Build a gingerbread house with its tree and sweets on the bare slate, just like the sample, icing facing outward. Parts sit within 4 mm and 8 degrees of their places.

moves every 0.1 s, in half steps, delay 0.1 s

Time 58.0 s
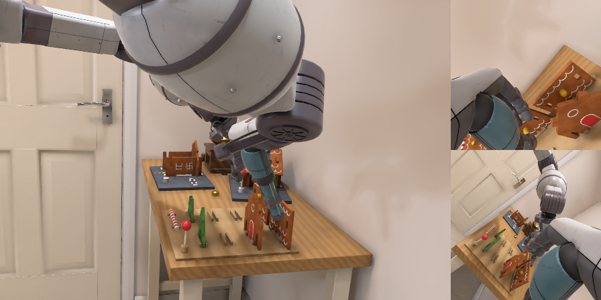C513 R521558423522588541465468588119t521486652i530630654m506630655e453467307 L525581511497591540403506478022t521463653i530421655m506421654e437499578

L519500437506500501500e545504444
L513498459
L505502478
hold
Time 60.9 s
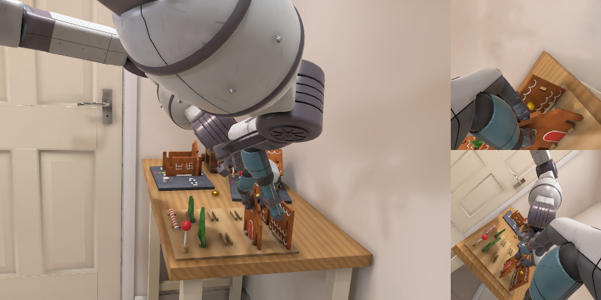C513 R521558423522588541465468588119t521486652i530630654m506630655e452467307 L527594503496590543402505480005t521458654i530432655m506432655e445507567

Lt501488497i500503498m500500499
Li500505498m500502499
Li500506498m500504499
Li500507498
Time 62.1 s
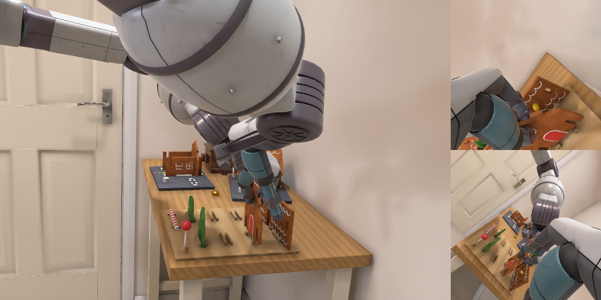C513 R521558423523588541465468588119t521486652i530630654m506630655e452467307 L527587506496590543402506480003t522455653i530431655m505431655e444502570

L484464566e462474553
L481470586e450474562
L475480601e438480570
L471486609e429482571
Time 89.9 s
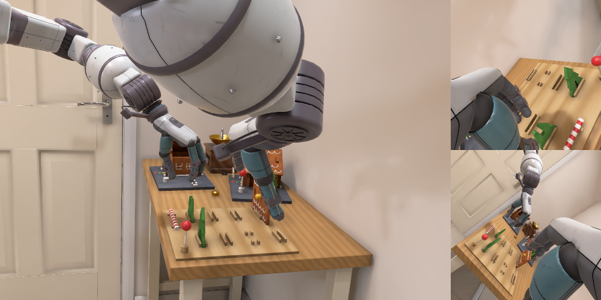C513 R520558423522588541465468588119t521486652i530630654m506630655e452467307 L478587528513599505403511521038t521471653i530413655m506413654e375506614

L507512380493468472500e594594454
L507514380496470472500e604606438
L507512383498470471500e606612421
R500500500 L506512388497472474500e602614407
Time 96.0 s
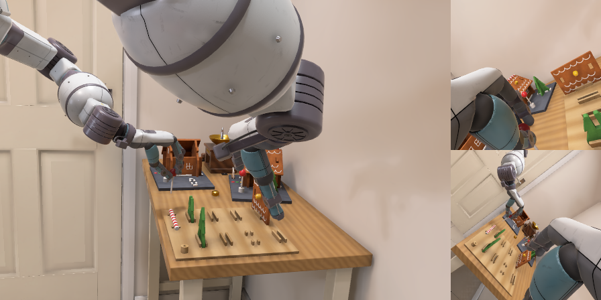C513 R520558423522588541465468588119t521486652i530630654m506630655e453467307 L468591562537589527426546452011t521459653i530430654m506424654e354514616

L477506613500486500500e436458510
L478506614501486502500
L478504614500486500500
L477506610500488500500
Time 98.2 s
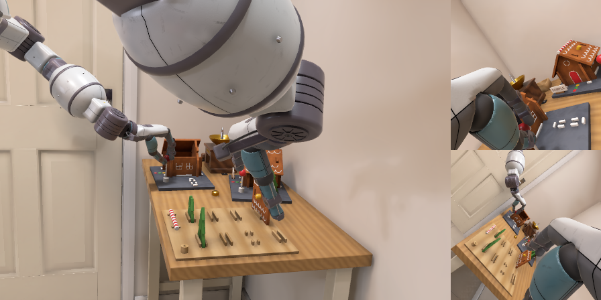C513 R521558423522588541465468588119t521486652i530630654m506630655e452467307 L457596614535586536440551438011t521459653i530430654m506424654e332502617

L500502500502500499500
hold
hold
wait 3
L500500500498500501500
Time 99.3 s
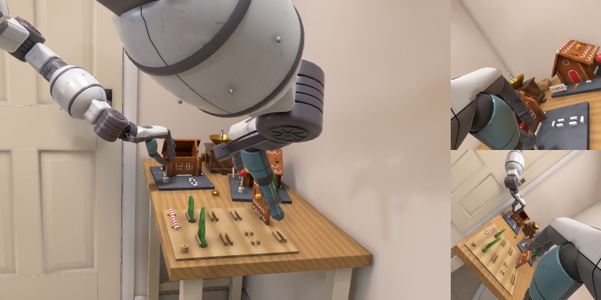C513 R521558423522588541465468588119t521486652i530630654m506630655e452467307 L457598614535586536439550438011t521459653i530430654m506424654e333503617

L500516500
L500512500
L500508500
hold
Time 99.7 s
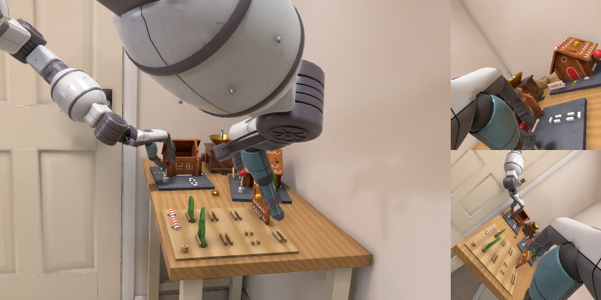C513 R521558423522588541465468588119t521486652i530630654m506630655e452467307 L457600614535586536440550438011t521459653i530430654m506424654e334504617

hold
L500498500
L501494502
L501488502
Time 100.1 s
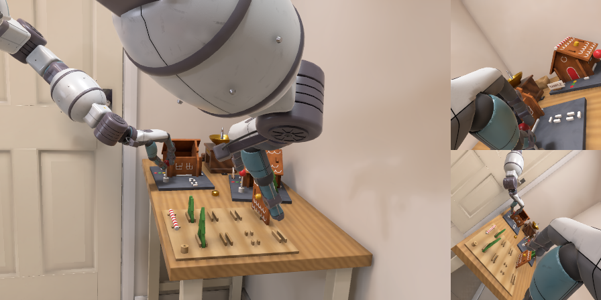C513 R521558424522588541465468588119t521486652i530630654m506630655e453467307 L457599614535586536440550438011t521459653i530430654m506424654e333504617

L500482500
L500480500
L500480500
L500486500
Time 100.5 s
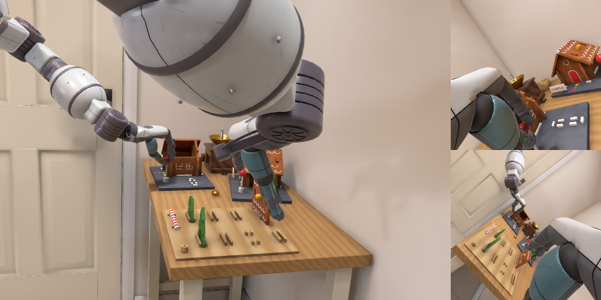C513 R520558423522588541465468588119t521486652i530630654m506630655e452467307 L457595614535586536440550438011t521459653i530430654m506424654e332502617

L500492500
hold
hold
L500500500
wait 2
L500500500498500501500
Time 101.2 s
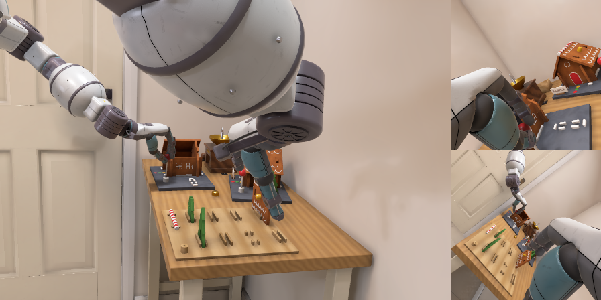C513 R521558423522588541465468588119t521486652i530630654m506630655e452467307 L457594614535587536439550438011t521459653i530430654m506424654e331501617

L500502500496500501500
L500502503494502502500
L500502503493502501500
L500502503491502502500
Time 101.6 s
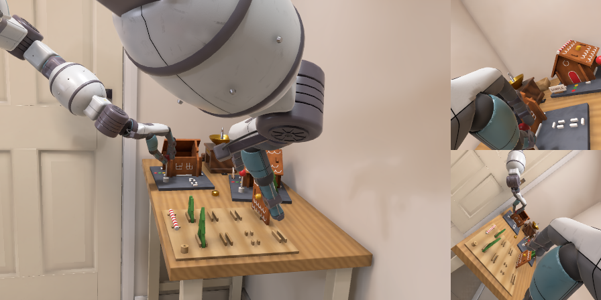C513 R521558423522588541465468588119t521486652i530630654m506630655e452467307 L457595614534588532439547437011t521459653i530430654m506424654e330500617

L500504503491502502500
L500502503494502502500
L500502503496500501500
L500500500
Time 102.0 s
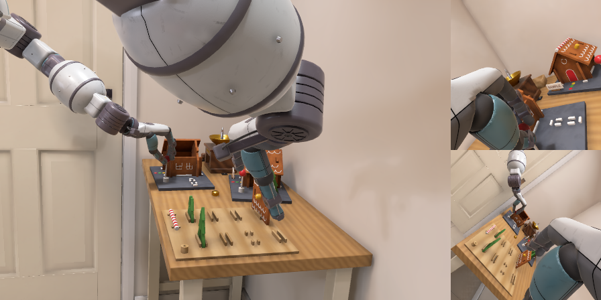C513 R521558423522588541465468588119t521486652i530630654m506630655e452467307 L457595615534590527438543435011t521459653i530430654m506424654e329499617

hold
hold
hold
L500500500503500500500
L499502498506500498500
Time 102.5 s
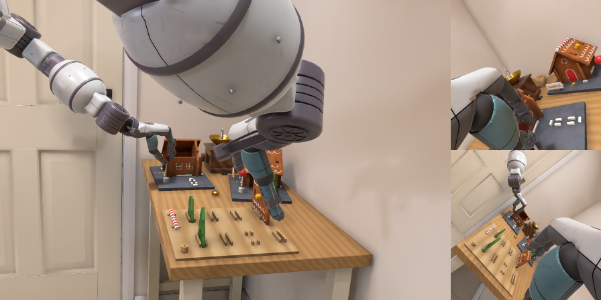C513 R520558423522588541465468588119t521486652i530630654m506630655e452467307 L457595615534590529438544435011t521459653i530430654m506424654e329500617

L499504496509502495500
L499506496512500496500
L499508496510500497500
L499510498508500497500
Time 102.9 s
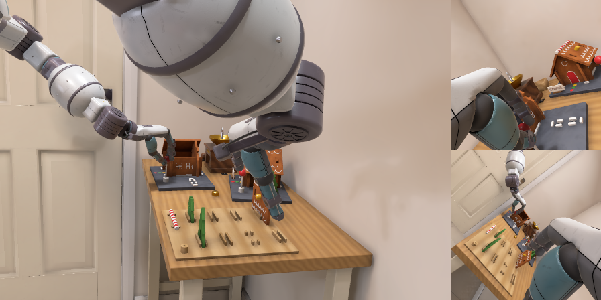C513 R521558423522588541465468588119t521486652i530630654m506630655e452467307 L457596614536587534439550439011t521459653i530430654m506424654e331502617

L500514500
L500516500
L500514500
L500508500
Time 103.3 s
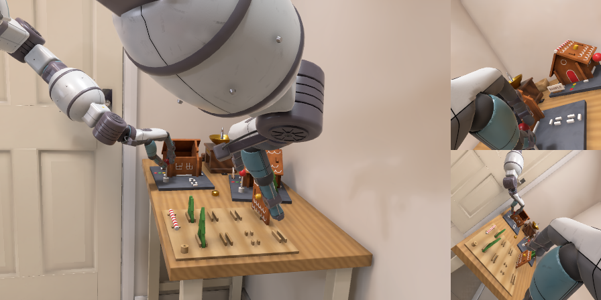C513 R521558423522588541465468588119t521486652i530630654m506630655e452467307 L457599614537586536439551440011t521459653i530430654m506424654e333503617

hold
hold
Lt501493498i500502499m500504498
L500500500t500498500i500501500m500502500
Lt500501500i500499500m500499500
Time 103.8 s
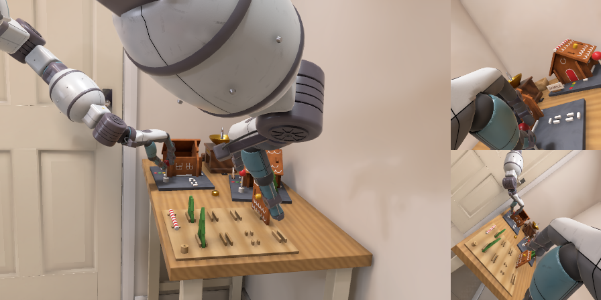C513 R521558423522588541465468588119t521486652i530630654m506630655e452467307 L457600614537586536439551440012t522459653i530430655m506424655e333504617

hold
Lt500501500i500499500m500499500
Lt500501500i500499500m500499500
Lt500503500i500496500m500497500
Lt500507500i500490500m500493500
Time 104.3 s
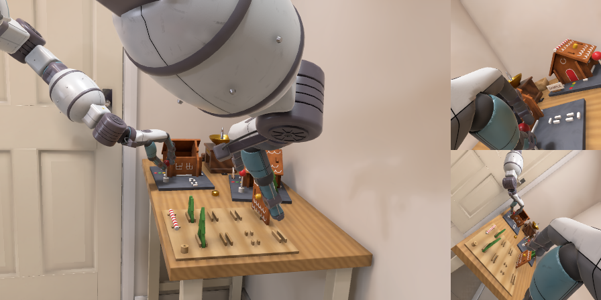C513 R521558423522588541465468588119t521486652i530630654m506630655e452467307 L457600614537586536439551440016t521461653i530428654m506421655e333504617

Lt500509500i500486500m500490500
Lt500508500i500488500
Lm500496500
Lm500500499
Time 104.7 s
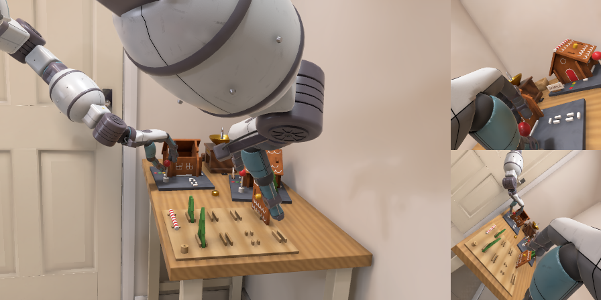C513 R521558423522588541465468588119t521486652i530630654m506630655e452467307 L457600614537586536439551440037t521470653i530414654m506412655e333504617

Lm500501500
hold
hold
L499496498
L498488497
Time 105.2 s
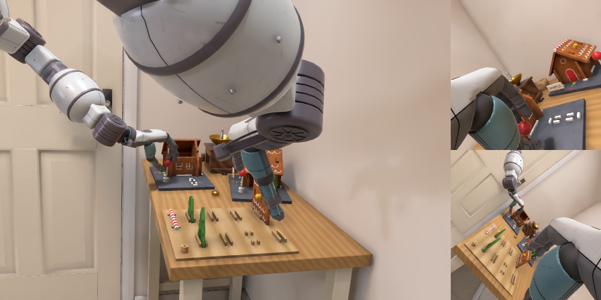C513 R521558423522588541465468588119t521486652i530630654m506630655e452467307 L457599614537586536439551440038t521471653i530413654m506413655e333503617

L498476497
L497468492500502503500t500498500i500501500m500502500
L501462482499504506500t500495500i500504500m500505500
L508462465499506506500t500495500m500505500
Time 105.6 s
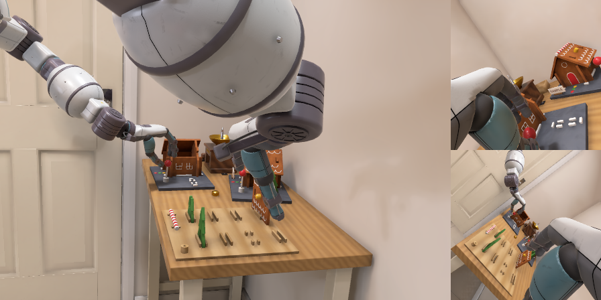C513 R520558424522588541465468588119t521486652i530630654m506630655e453467307 L457593612536587535437550441035t521469653i530414654m506415655e330501617

L518470448500510510500t500495500i500504500m500505500
L525480432500512516500t500496500i500504500m500504500e528504503
L534492414499514518500t500499500i500501500m500501500e548512506
L542502401498518520500t500496499i499503499m500502499
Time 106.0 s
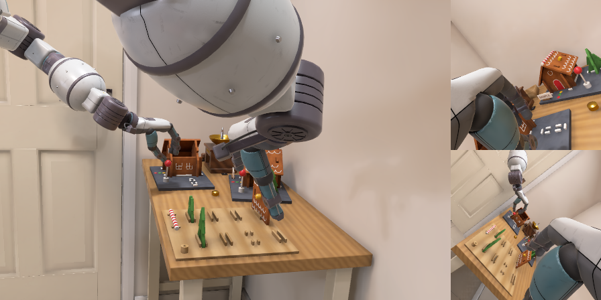C513 R520558423523588541465468588119t521486652i530630654m506630655e452467307 L462588597530590532428543446024t521464653i530419654m506420655e335502617

L542510395499518521500t500499500i500502500m500501500
L542510395499518521500t500498500i500501500m500501500
L544510394498518520500t500495499i500502500m500502500e589532493
L543510393498516520500t500501500i500501500m499500500e597528490
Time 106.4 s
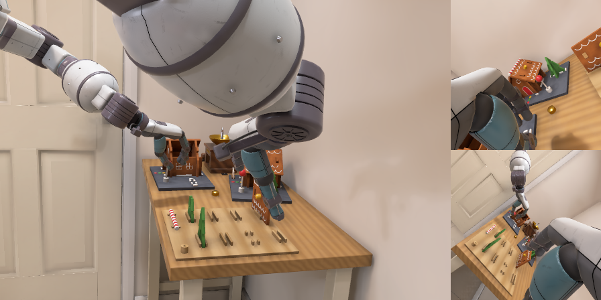C513 R521558424522588541465468588119t521486652i530630654m506630655e453467307 L470591574520594528415530456020t522461653i530421654m506421654e353509617

L544510394498516520500t500502500m500499500e600528485
L542510395499518521500m500499500e604528480
L542508398500518520500e603526475
L539508401499516518500e599522470
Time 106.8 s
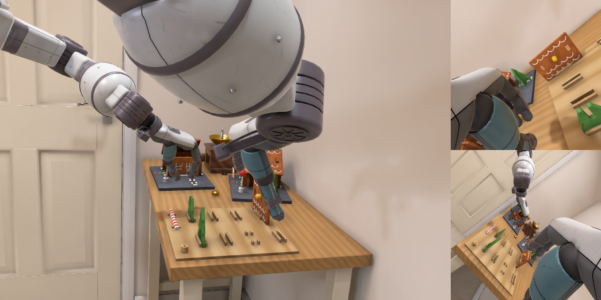C513 R521558423522588541465468588119t521486652i530630654m506630655e453467307 L479593551508596525407517468022t521463653i530421654m506421654e375515613

L534506414497514515500e586516470
L525508432498512514500e569512474
L517504454499508508500e546508481
L513500472498504504500
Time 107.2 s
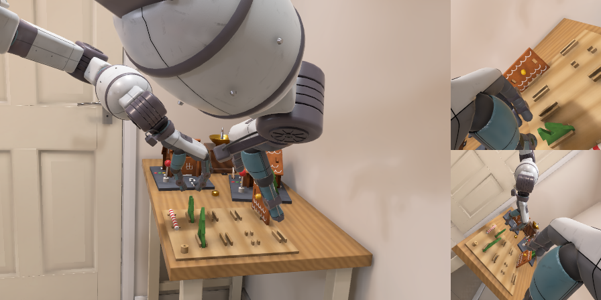C513 R521558423523588541465468588119t521486652i530630654m506630655e452467307 L485595535501597524403507476022t521463653i530421654m506421654e391518607

L504504489500502503500
L500500497
hold
hold
L500504500
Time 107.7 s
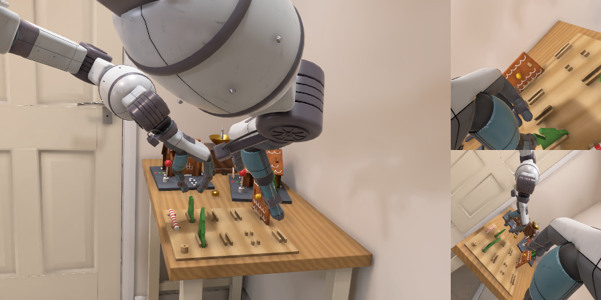C513 R520558424522588541465468588119t521486652i530630654m506630655e452467307 L486595534500597524403506477022t521463653i530421654m506421654e393518606

L500508500
L497514500
L497520500499500498500
L497526500
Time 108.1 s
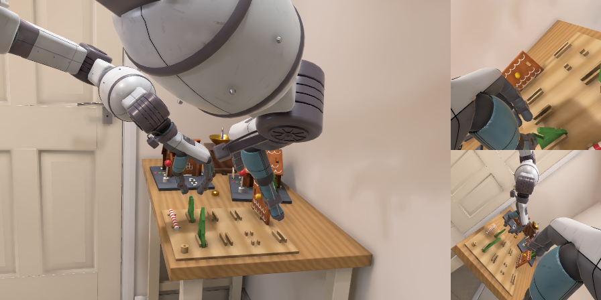C513 R521558423522588541465468588119t521486652i530630654m506630655e452467307 L485597534500597524403506477022t521463653i530421654m506421654e392520606

L497530500
L499530498
L500526500500502500500
L501518502
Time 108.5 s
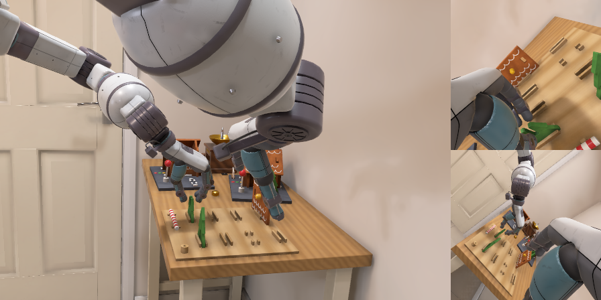C513 R521558423522588541465468588119t521486652i530630654m506630655e452467307 L485604534501597524403506477022t521463653i530421654m506421654e392523605

L498512501
hold
hold
L500500500t500499500m500501500
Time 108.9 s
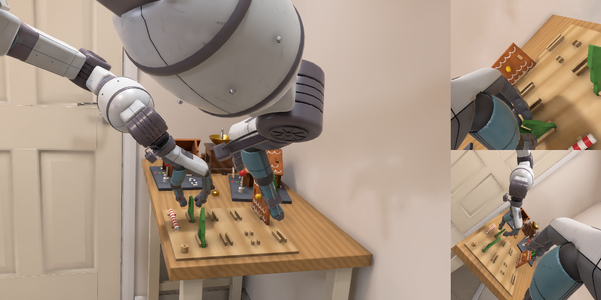C513 R520558423522588541465468588119t521486652i530630654m506630655e452467307 L485605534501597524403506477022t521463653i530421654m506421654e392524605

Lt500496500i500504500m500505500
hold
Lt500496500i500504500m500505500
Lt500497500i500504500m500505500
Lt500497500i500504500m500505500
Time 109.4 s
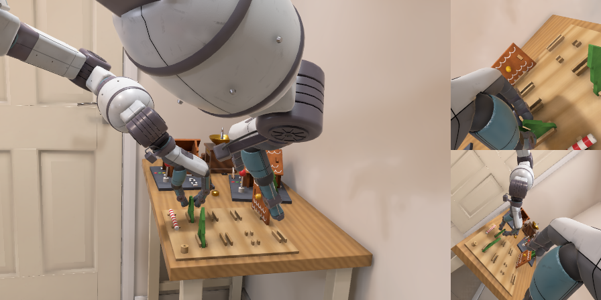C513 R521558423522588541465468588119t521486652i530630654m506630655e452467307 L485605534501597524403506477013t522459653i530426654m506426654e392524605

Lt500497500i500504500m500505500
Lt500496500i500504500m500505500
Li500504500m500505500
Lt500501500i500505500m500500499
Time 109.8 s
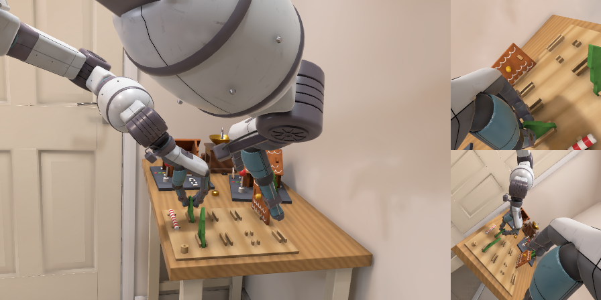C513 R521558423522588541465468588119t521486652i530630654m506630655e452467307 L485605534501597524403506478005t522456653i530430655m506431655e392524605

Lt500499500i500501500m500501500
Lt500494498i500501499m500502499
Lt501490497i500503498m500504499
Lt501489497i500505498
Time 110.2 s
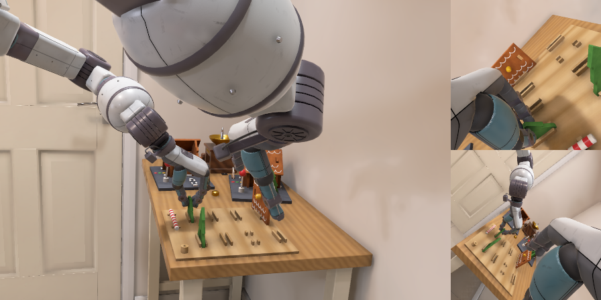C513 R521558423522588541465468588119t521486652i530630654m506630655e452467307 L485605534501597524403506478004t522456653i530431655m506432655e392524605

hold
hold
Li499505498m501504498
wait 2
L500494500e503492500
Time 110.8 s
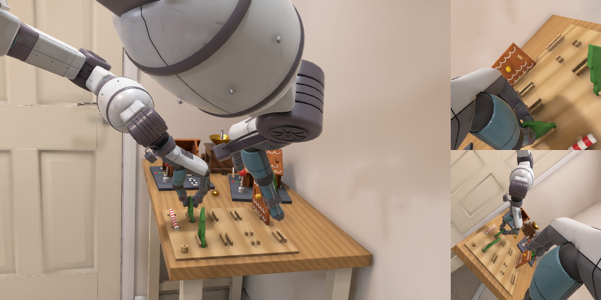C513 R521558423522588541465468588119t521486652i530630654m506630655e452467307 L485605534501597524403506478003t522455653i530432654m506432655e392524605

L500488500e502488503
L501476502e499486506
L503468508e495484507
L509462524e489476511
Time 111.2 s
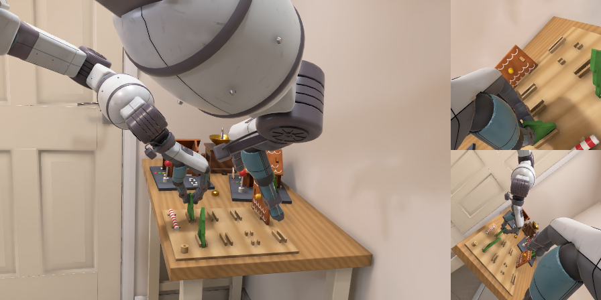C513 R521558423522588541465468588119t521486652i530630654m506630655e452467307 L485601535501597524403506478003t522455653i530432654m506432655e391521606

L511466540498500501500e478474515
L517476560e469472519
L525482580498498501500e464470518
L524496595e458474521
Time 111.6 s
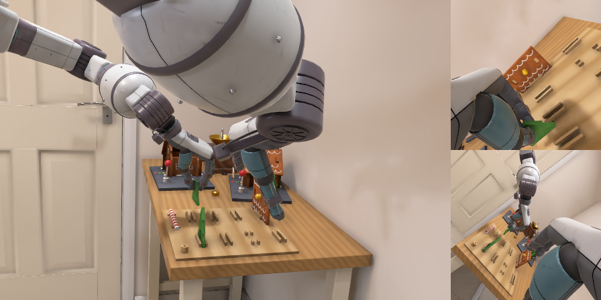C513 R520558423522588541465468588119t521486652i530630654m506630655e452467307 L489595547500597523403505477003t522455653i530432654m506432655e385515610

L525500605500500500500e454478519
L519508612500500503500e455480517
L515504613e456478515
L507508612e453484514
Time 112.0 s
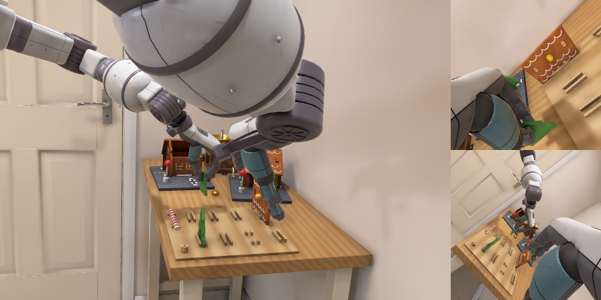C513 R521558423522588541465468588119t521486652i530630654m506630655e452467307 L493596574498597522403503477003t522455653i530432654m506432655e376510614

L499506612500500500500e454482513
L489508613e451482513
L483506610498500501500e450482511
L472508603e449484510
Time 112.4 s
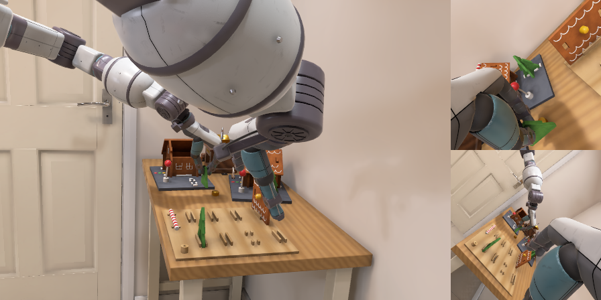C513 R521558423522588541465468588119t521486652i530630654m506630655e452467307 L490598598497598522403502477003t522455653i530432654m506432655e366506616

L466508598501500502500
L466506583501500502500
L468506563
L478502543500498500500
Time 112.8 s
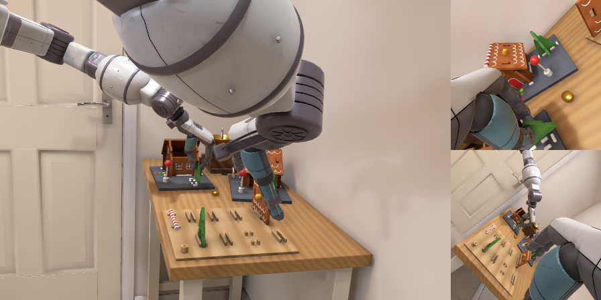C513 R520558424522588541465468588119t521486652i530630654m506630655e452467307 L483599614496597522403501477003t522455653i530432654m506432655e356504618

L485502527
L494500512
hold
hold
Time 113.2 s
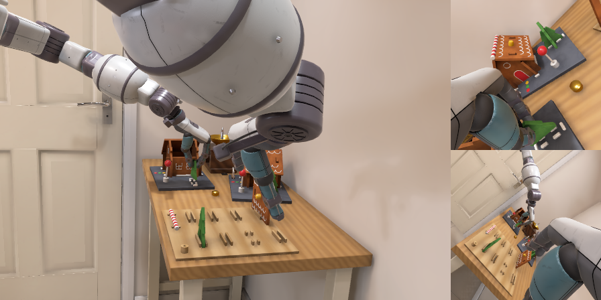C513 R521558423522588541465468588119t521486652i530630654m506630655e452467307 L482599617496597522403501476003t522455653i530432654m506432655e354503618

hold
L500502500
L500504500501502502500
L499508498500504503500
L500510497
L500512497500502500500
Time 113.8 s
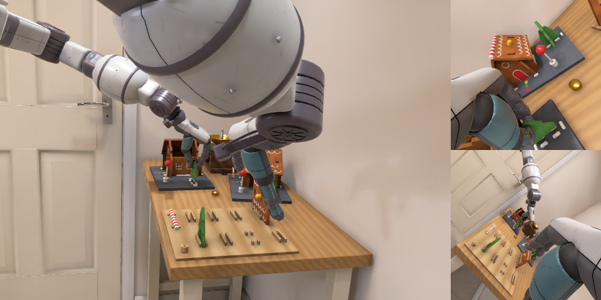C513 R521558423522588541465468588119t521486652i530630654m506630655e452467307 L482601617495597522403500478003t522455653i530432654m506432655e354503618

L499512498
L500514500500502500500
L500514500
L500510500
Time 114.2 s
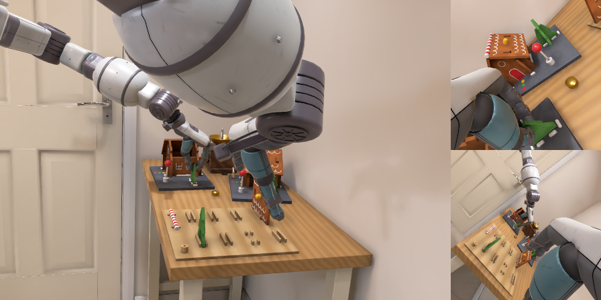C513 R520558423522588541465468588119t521486652i530630654m506630655e452467307 L482604617495597522402500479003t522455653i530432654m506432655e355504618

L500506500
hold
hold
Lt500494498i500504499
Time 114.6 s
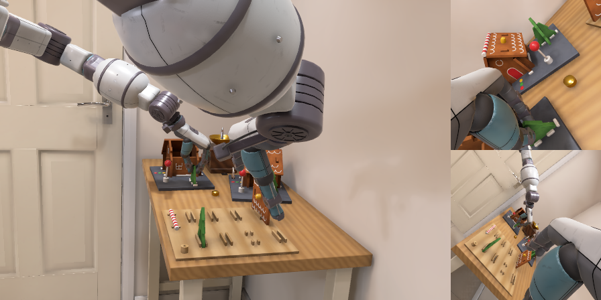C513 R520558423522588541465468588119t521486652i530630654m506630655e452467307 L482604616495597522402500479004t522456653i530431655m506432655e355505617

Lt500498500i500501500m500501500
Lt500501500i500499500m500499500
hold
Lt500501500i500499500m500499500
Li500499500m500499500
Lt500503500i500497500m500496500
Lt500507500i500493500m500491500
Lt500507500i500492500m500491500
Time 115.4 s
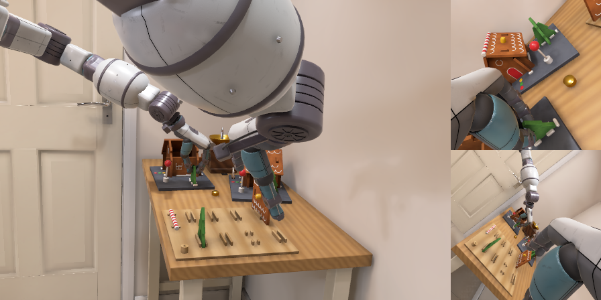C513 R521558423522588541465468588119t521486652i530630654m506630655e452467307 L482604617495597522402500479015t522461653i530425654m506425655e355505617

Lt500504500
hold
hold
hold
L500496500
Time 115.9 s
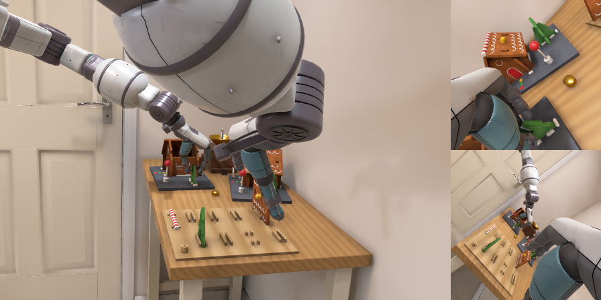C513 R521558423522588541465468588119t521486652i530630654m506630655e452467307 L482604617495597522402500479022t522464653i530421654m506421655e355505617

L500492500
L500482500
L500476500
L500472500
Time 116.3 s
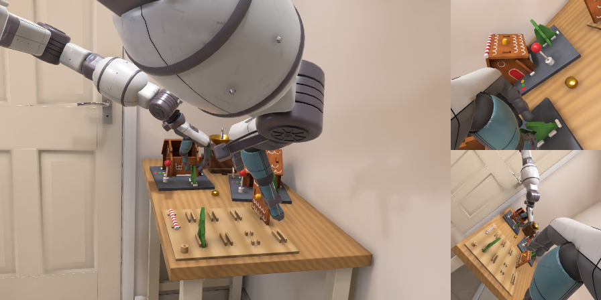C513 R521558423522588541465468588119t521486652i530630654m506630655e452467307 L482601617495597522402500479022t522464653i530421654m506421655e354504618

L500474500
L500480500e501486502
L500490500e501490502
L501494502
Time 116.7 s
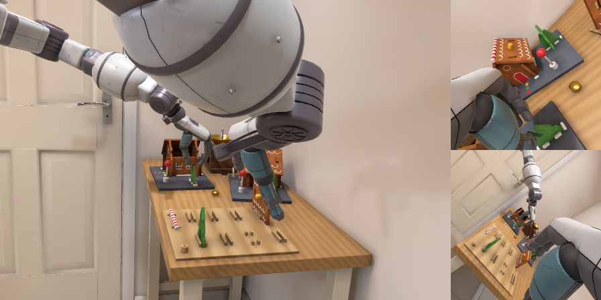C513 R521558423522588541465468588119t521486652i530630654m506630655e452467307 L482597616495597522402500479022t522464653i530421654m506421655e353501618

hold
hold
hold
Li500499500
Lt500505501i500492502m500504497
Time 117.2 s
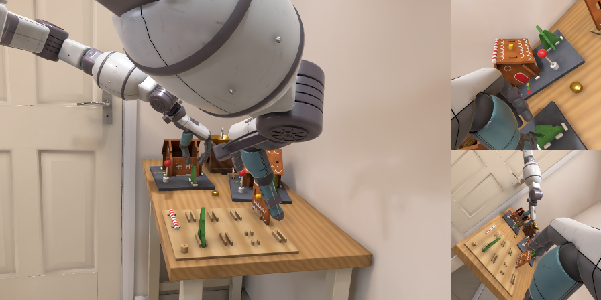C513 R521558423522588541465468588119t521486652i530630654m506630655e452467307 L482596617495597522402500479022t522464653i530421654m506421655e353502618

Lt499520503i497476504m501518482
Lt499537501i494463501m502525460
Lt500541498i493463497m501517452
Lt501531496i495473494m501506460
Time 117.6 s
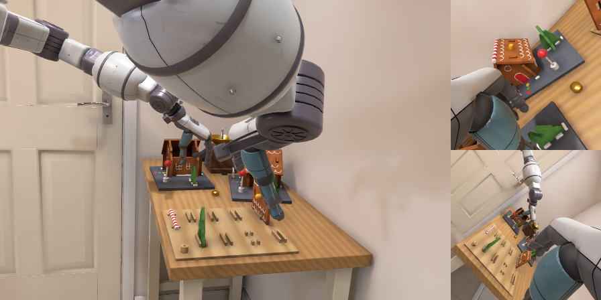C513 R521558423522588541465468588119t521486652i530630654m506630655e452467307 L482597617495597522402500479070t521503654i523379656m508446608e353502618

hold
Lt500507498m501500491
hold
Lm500500498
